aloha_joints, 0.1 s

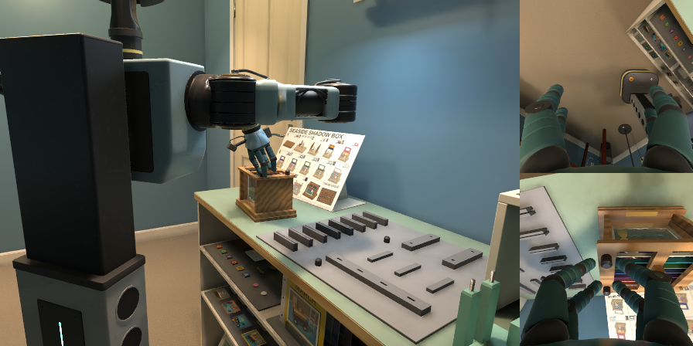R joints 90 44 -91 120 71 -101 32, 447 -177 989, 26 -28 -93, 74 67 0, 26, tips 19 -22 131, 19 20 131, -19 16 131, -19 -14 131. L joints -2 103 22 106 109 -104 111, 385 422 1132, 0 0 -100, 0 -100 0, 112, tips 19 66 131, 19 -66 131, -19 -66 131, -19 66 131. Torso joints 710. Base. Camera -537 -507 1203, 92 33 -21, 34 -94 2
[-0.043, 1.805, 0.378, 1.844, 1.896, -1.817, 1.935, 1.00, 0.019, 0.066, 0.131, 0.019, -0.066, 0.131, -0.019, -0.066, 0.131, -0.019, 0.066, 0.131, 1.575, 0.763, -1.591, 2.091, 1.236, -1.765, 0.565, 0.23, 0.019, -0.022, 0.131, 0.019, 0.020, 0.131, -0.019, 0.016, 0.131, -0.019, -0.014, 0.131, 0.710, 0.000, 0.000, 0.000]

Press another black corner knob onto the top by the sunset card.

[-0.044, 1.805, 0.378, 1.844, 1.896, -1.817, 1.934, 1.00, 0.019, 0.066, 0.131, 0.019, -0.066, 0.131, -0.019, -0.066, 0.131, -0.019, 0.066, 0.131, 1.575, 0.763, -1.591, 2.090, 1.236, -1.765, 0.564, 0.23, 0.019, -0.021, 0.131, 0.019, 0.021, 0.131, -0.019, 0.020, 0.131, -0.019, -0.021, 0.131, 0.710, 0.000, 0.000, 0.000]
